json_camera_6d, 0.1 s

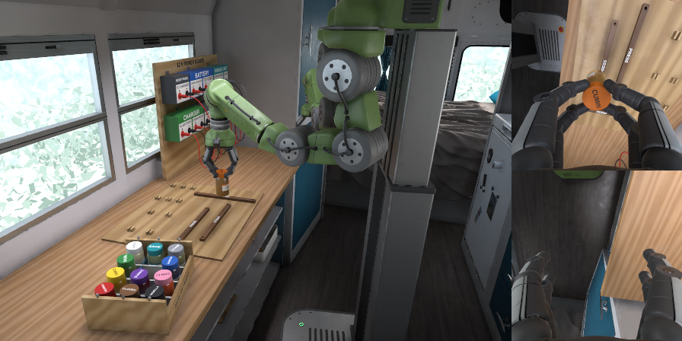R 250 -164 1692, 0 93 36, -99 -5 11, 126, tips 18 -74 147, 18 74 147, -18 74 147, -18 -74 147. L -111 5 1193, 0 92 38, -100 -3 7, 18, tips 19 16 146, 18 -17 146, -18 -17 146, -18 16 146. Base. Camera 634, 0 -93 -37
{"right": {"position": [0.250, -0.164, 1.692], "rotation": [-0.119, 0.358, -0.926, -0.993, -0.046, 0.109], "gripper": 0.126, "thumb": [0.018, -0.074, 0.147], "index": [0.018, 0.074, 0.147], "middle": [-0.018, 0.074, 0.147], "ring": [-0.018, -0.074, 0.147]}, "left": {"position": [-0.111, 0.005, 1.193], "rotation": [-0.077, 0.379, -0.922, -0.997, -0.032, 0.070], "gripper": 0.018, "thumb": [0.019, 0.016, 0.146], "index": [0.018, -0.017, 0.146], "middle": [-0.018, -0.017, 0.146], "ring": [-0.018, 0.016, 0.146]}, "base": [0.000, 0.000, 0.000]}

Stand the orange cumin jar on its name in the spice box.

{"right": {"position": [0.250, -0.164, 1.692], "rotation": [-0.119, 0.359, -0.926, -0.993, -0.046, 0.109], "gripper": 0.126, "thumb": [0.018, -0.074, 0.147], "index": [0.018, 0.074, 0.147], "middle": [-0.018, 0.074, 0.147], "ring": [-0.018, -0.074, 0.147]}, "left": {"position": [-0.135, 0.023, 1.146], "rotation": [-0.077, 0.371, -0.925, -0.997, -0.032, 0.070], "gripper": 0.003, "thumb": [0.019, -0.001, 0.138], "index": [0.018, 0.008, 0.134], "middle": [-0.018, 0.006, 0.136], "ring": [-0.018, -0.009, 0.135]}, "base": [0.000, 0.000, 0.000]}
